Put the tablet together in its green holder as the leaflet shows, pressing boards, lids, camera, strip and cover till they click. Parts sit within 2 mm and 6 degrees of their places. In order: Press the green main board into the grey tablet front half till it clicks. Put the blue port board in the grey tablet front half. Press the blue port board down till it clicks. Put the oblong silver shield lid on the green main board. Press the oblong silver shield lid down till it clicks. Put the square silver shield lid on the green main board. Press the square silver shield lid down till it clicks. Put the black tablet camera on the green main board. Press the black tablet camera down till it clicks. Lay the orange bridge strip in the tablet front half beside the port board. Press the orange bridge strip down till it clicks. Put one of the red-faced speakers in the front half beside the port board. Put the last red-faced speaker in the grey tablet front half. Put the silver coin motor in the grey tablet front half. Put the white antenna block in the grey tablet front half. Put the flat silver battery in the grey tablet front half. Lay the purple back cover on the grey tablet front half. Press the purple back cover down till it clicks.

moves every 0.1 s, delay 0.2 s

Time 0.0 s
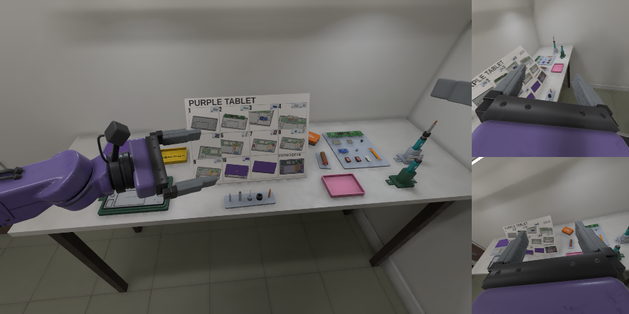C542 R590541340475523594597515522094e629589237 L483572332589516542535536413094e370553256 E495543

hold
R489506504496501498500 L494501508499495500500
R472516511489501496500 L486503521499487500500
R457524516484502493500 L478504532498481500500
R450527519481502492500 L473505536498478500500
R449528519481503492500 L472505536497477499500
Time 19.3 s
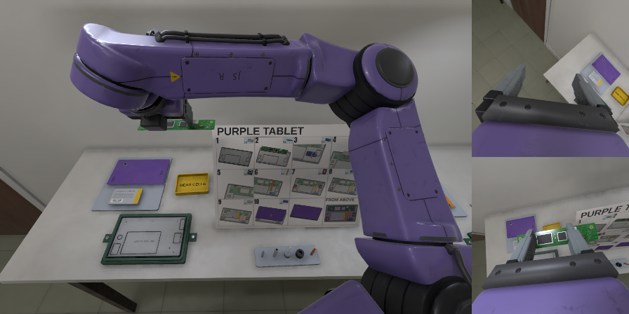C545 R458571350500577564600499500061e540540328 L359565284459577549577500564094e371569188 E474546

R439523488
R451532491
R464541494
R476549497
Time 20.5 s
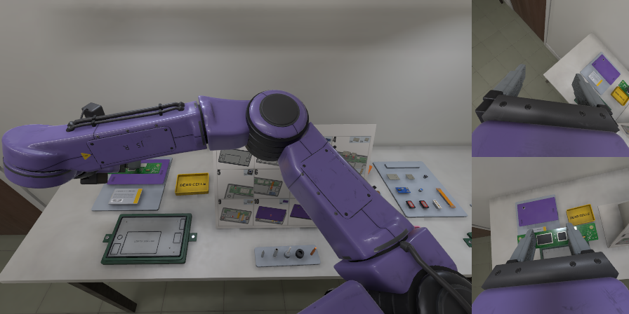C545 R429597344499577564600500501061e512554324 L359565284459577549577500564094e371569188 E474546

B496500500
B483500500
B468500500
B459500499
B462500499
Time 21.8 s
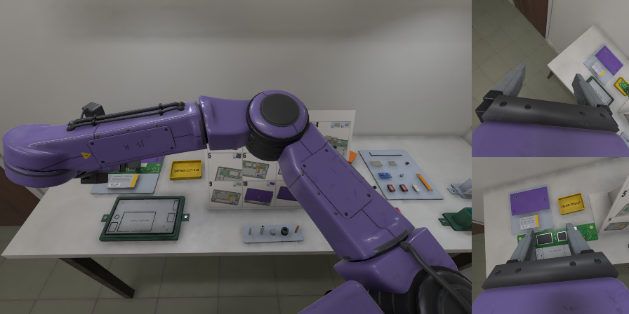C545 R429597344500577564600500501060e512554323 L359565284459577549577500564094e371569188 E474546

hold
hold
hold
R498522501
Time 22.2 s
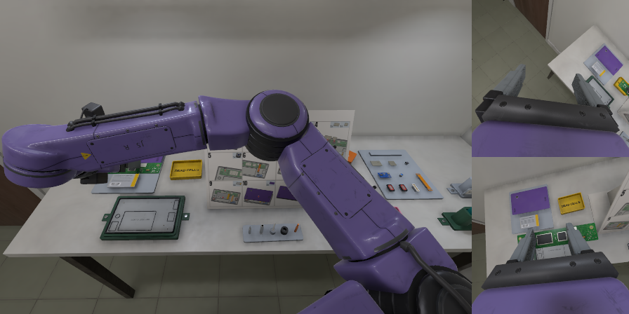C545 R429597344500577564600500501060e512554323 L359565284459577549577500564094e371569188 E474546

R496546503
R494563505
R493564505
R494560504
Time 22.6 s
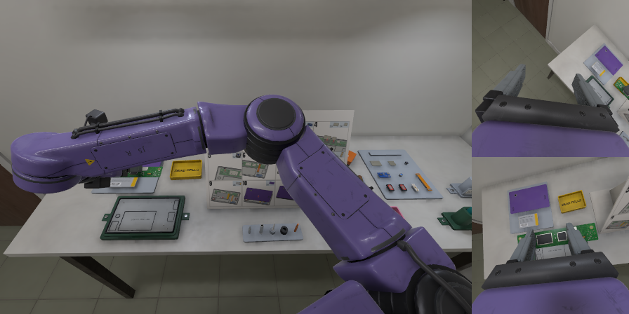C545 R428607345500577564600500501060e510561325 L359565284459577549577500564094e371569188 E474546

R495557503
R495555502
R496553503
R497540502
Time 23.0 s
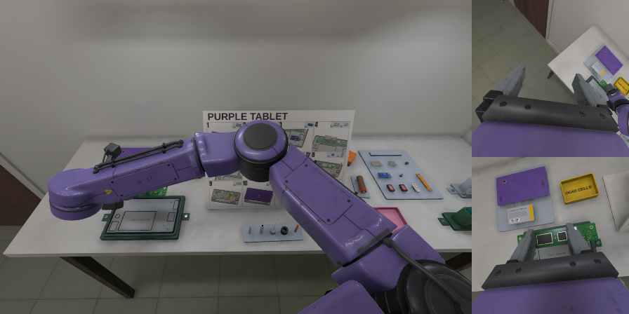C545 R426628346500577564600500501060e507573325 L359565284459577549577500564094e371569188 E474546

R499524501
R500509500
hold
hold
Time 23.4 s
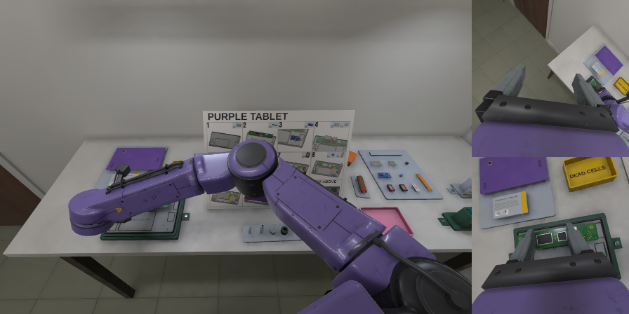C545 R425641347500577564600500501060e506580324 L359565284459577549577500564094e371569188 E474546

R500500500
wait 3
R503498501
R505497502
R504499502
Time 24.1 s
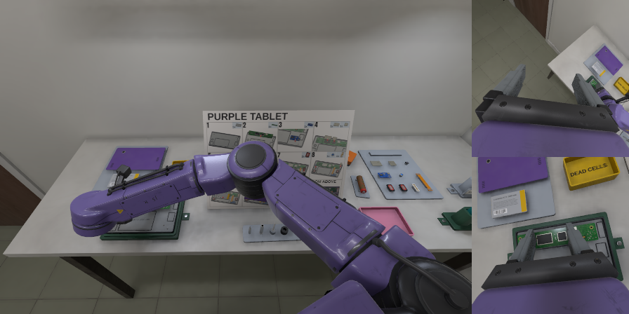C545 R425642347500577564600500501060e506580324 L359565284459577549577500564094e371569188 E474546

R502502501
hold
R500502500
hold
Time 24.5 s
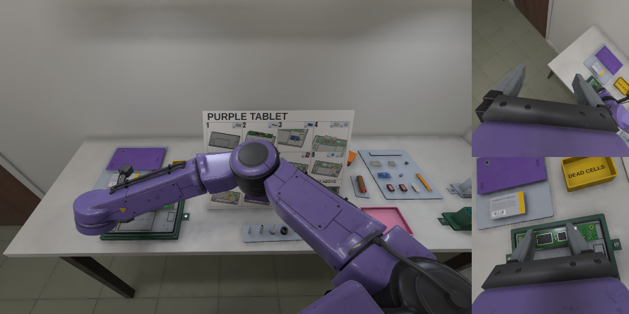C545 R426642347500577564600500501060e507580325 L359565284459577549577500564094e371569188 E474546

hold
hold
R501501500
R501503500
R501504500
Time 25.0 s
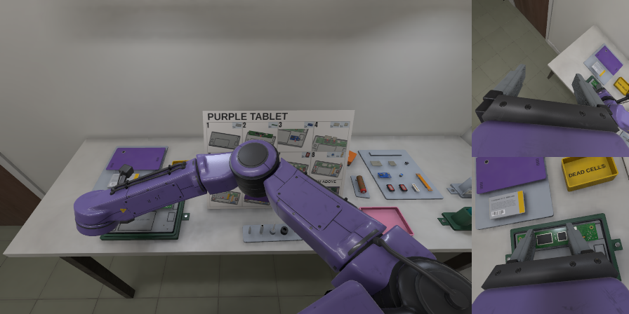C545 R426642347500577564600500501060e507580325 L359565284459577549577500564094e371569188 E474546

R500504500
R500504500
R500504500
hold
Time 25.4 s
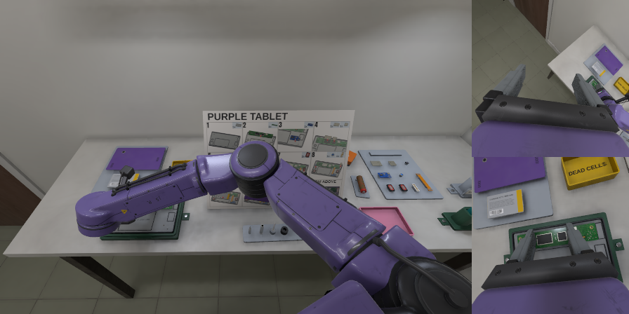C545 R426644347500577564600500501060e507581324 L359565284459577549577500564094e371569188 E474546

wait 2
R500504501
R500508502
R500511502
R500513503
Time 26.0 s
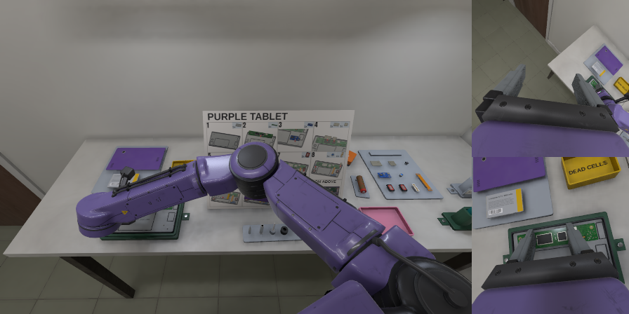C545 R426644348500576564600500501060e506582324 L359565285459577549577500564094e371569188 E474546

R501514503
hold
hold
R501507502
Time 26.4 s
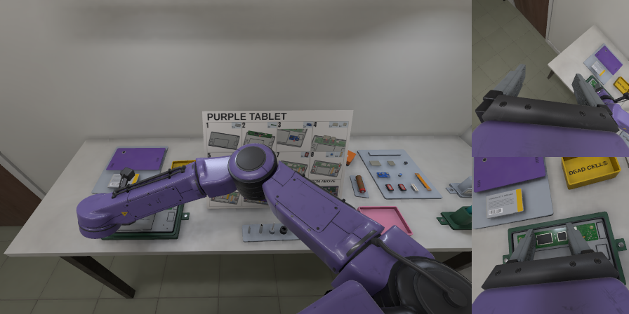C545 R425644348499576565600500501061e506582325 L358565285459577549577500564094e370569189 E474546

R501502501498499500510
R501501500499500500504
R501501500499500500500
hold
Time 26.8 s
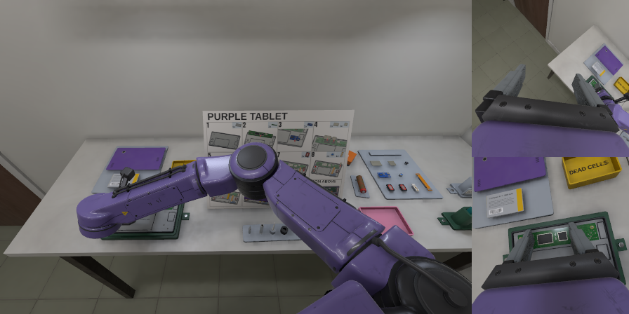C545 R426644347499576565600500501065e507581325 L359565284459577549577500564094e371569188 E474546

R500500500
R500497500
R500491500
R501477501
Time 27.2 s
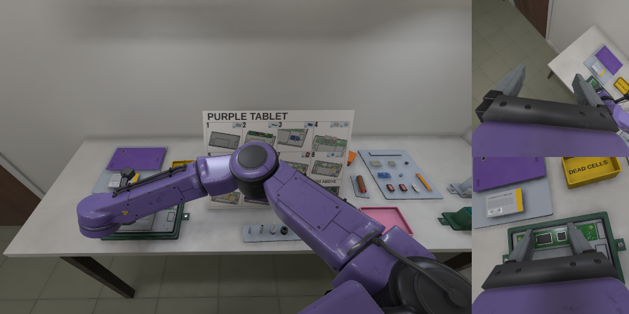C545 R426644347499577564600500501065e507581324 L359565284459577549577500564094e371569188 E474546

R503462500500500500491
R506448500
R509440500
R511436500
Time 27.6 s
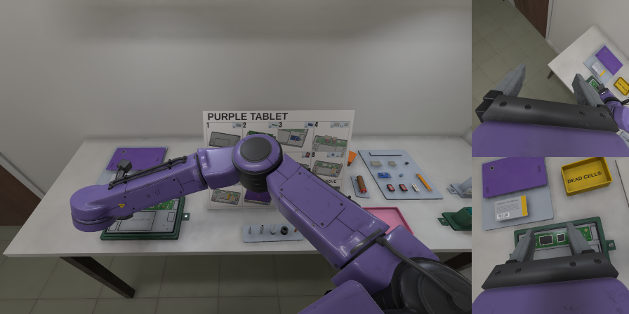C545 R427633347499577564600500501056e509574326 L359565284459577549577500564094e371569188 E474546

R512435500
R513435500
R516436500499500500500
R526441500
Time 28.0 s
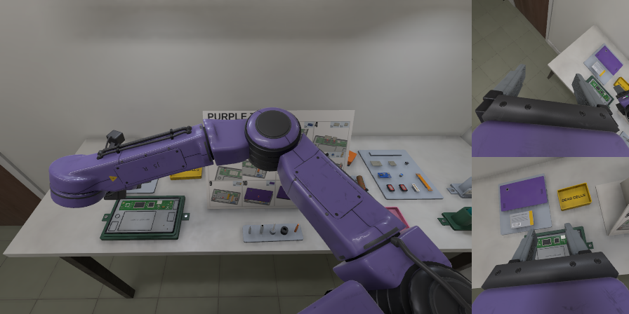C545 R431610347499577564600500501056e514560327 L359565284459577549577500564094e371569188 E474546

R537449500
R549461501499500500500
R558471502498501500500
R563478502
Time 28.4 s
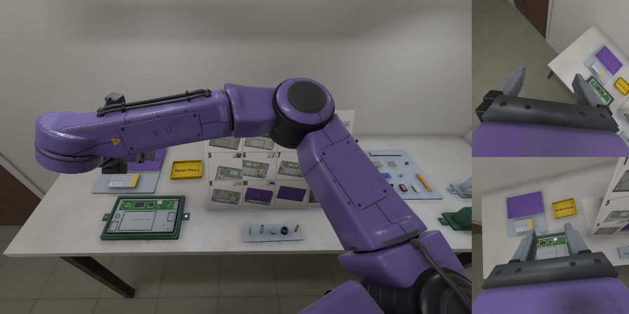C545 R442591347498577564600501502056e526549329 L359565284459577549577500564094e371569188 E474546

R564480502498501499500e560492507
R564481501
R564482501498501499500
R565485502498501499500
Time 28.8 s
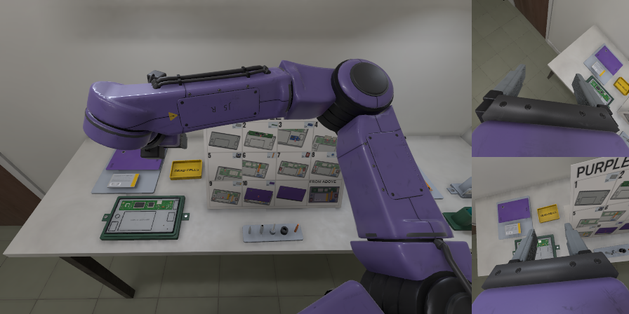C545 R465582348498578562600501502056e547545332 L359565284459577549577500564094e371569188 E474546

R566487503498501499500
R567492504497500499500
R567496504
R567499505497501499500
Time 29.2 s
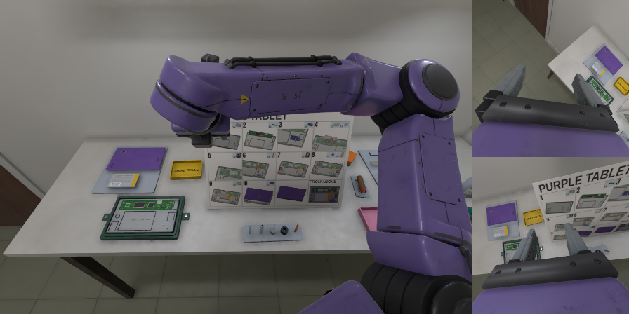C545 R488577349498580560600501502056e571546329 L359565284459577549577500564094e371569188 E474546

R567500505
R567501506497501499500
R567501506
R567501507497500500500
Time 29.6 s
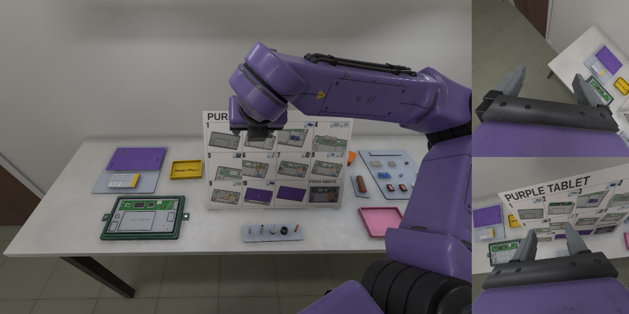C545 R511577350499581558600501501056e593554320 L359565284459577549577500564094e371569188 E474546

R567502508
R567502510497501499500
R567501511497501499500
R566501512497501499500
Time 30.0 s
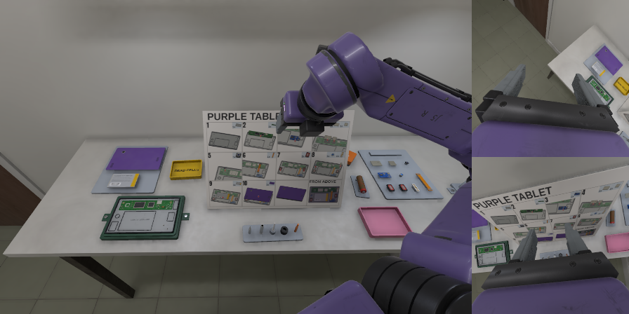C545 R535577353498583556600501502056e610568306 L359565284459577549577500564094e371569188 E474546

R566501513497501499500
R566501515497501499500e514528468
R566501516497501499500
R566502518497501499500
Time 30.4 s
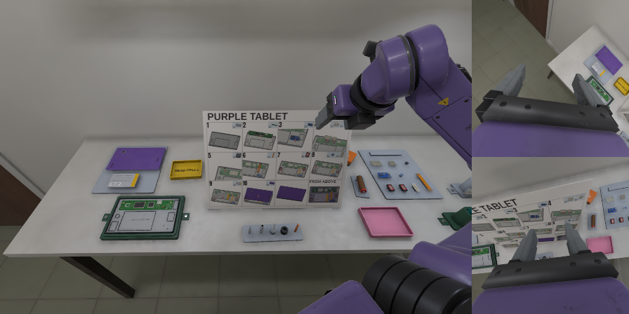C545 R558577357498585553600501501056e617581294 L359565284459577549577500564094e371569188 E474546

R565502520497501499500
R564502523497501499500
R563502525497501499500
R562504529496501499500
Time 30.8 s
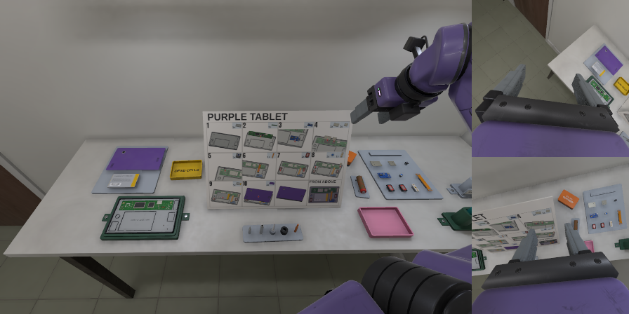C545 R581577364499587550600501501056e619586287 L359565284459577549577500564094e371569188 E474546

R559507532496500499500
R555516535496500499500
R549526536496501499500
R543536537496501499500
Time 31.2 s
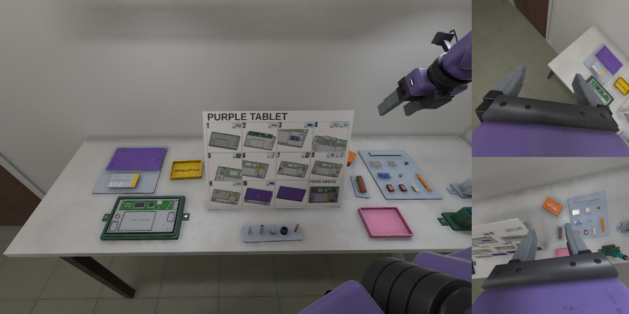C545 R602580374498589545600501501056e619584287 L359565284459577549577500564094e371569188 E474546

R536542536497501499500
R527548529
R517552520499501499500
R510554511
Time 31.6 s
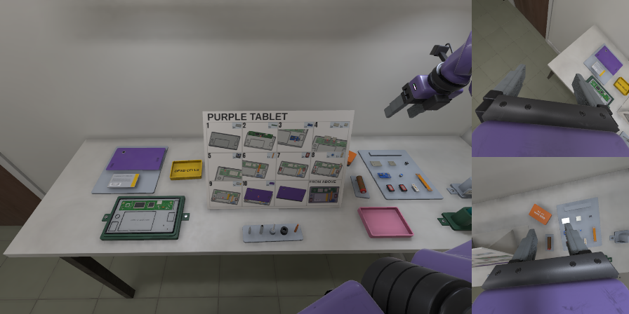C545 R615593387499591541600501501056e618584290 L359565284459577549577500564094e371569188 E474546

R506552507
R503537503
hold
hold
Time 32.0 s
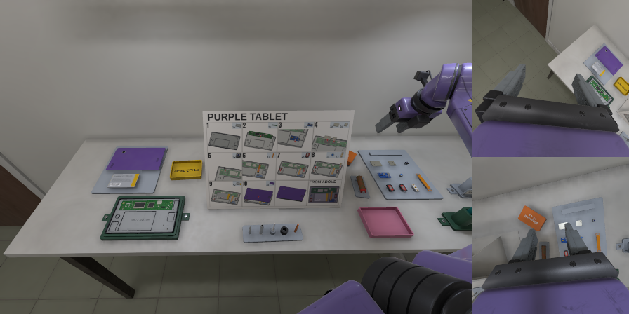C545 R617611390499591541600501500056e618588288 L359565284459577549577500564094e371569188 E474546

R500500500
hold
B499500500
B490500500
